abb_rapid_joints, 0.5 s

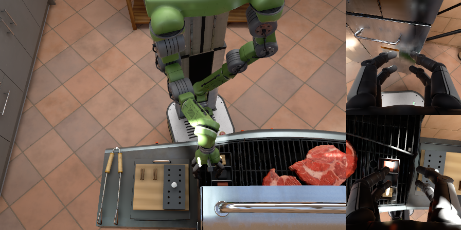R joints -6 -11 85 53 43 -132 150, 581 -173 1087, 39 -6 -92, -15 -99 0, 56, tips 19 -36 146, 18 36 146, -18 36 146, -18 -36 147. L joints -101 -18 47 12 91 86 23, 254 -43 669, 86 -5 -50, -6 -100 0, 28, tips 18 22 147, 18 -22 147, -18 -22 147, -18 22 147. Torso joints 752. Base. Camera 868 -336 2318, -42 7 -90, 25 97 -4
T_ROB_R: MoveAbsJ [-5.5,-10.8,85.2,52.7,42.8,-132.1,150.0], vmax, fine, tool0;
T_ROB_R: g_MoveTo 56.0;
T_ROB_R: Set_thumb [18.6,-36.3,146.4];
T_ROB_R: Set_index [18.4,35.7,146.2];
T_ROB_R: Set_middle [-18.4,35.9,146.5];
T_ROB_R: Set_ring [-18.4,-36.2,146.6];
T_ROB_L: MoveAbsJ [-100.8,-18.3,47.3,11.7,90.6,85.7,22.6], vmax, fine, tool0;
T_ROB_L: g_MoveTo 27.6;
T_ROB_L: Set_thumb [18.4,21.8,146.6];
T_ROB_L: Set_index [18.4,-21.8,146.5];
T_ROB_L: Set_middle [-18.4,-21.8,146.5];
T_ROB_L: Set_ring [-18.4,21.8,146.5];
Set_torso [752.5];
Set_base [0.0,0.0,0.0];

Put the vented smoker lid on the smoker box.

T_ROB_R: MoveAbsJ [11.2,-12.6,83.7,54.2,53.1,-134.4,131.5], vmax, fine, tool0;
T_ROB_R: g_MoveTo 56.4;
T_ROB_R: Set_thumb [18.6,-36.5,146.4];
T_ROB_R: Set_index [18.4,36.0,146.3];
T_ROB_R: Set_middle [-18.4,35.4,146.0];
T_ROB_R: Set_ring [-18.4,-36.5,146.6];
T_ROB_L: MoveAbsJ [-100.7,-19.3,48.9,11.4,90.7,85.8,22.2], vmax, fine, tool0;
T_ROB_L: g_MoveTo 27.8;
T_ROB_L: Set_index [18.4,-22.1,146.6];
T_ROB_L: Set_middle [-18.4,-22.1,146.6];
T_ROB_L: Set_ring [-18.4,22.1,146.6];
Set_torso [749.5];
Set_base [0.1,-0.1,0.0];
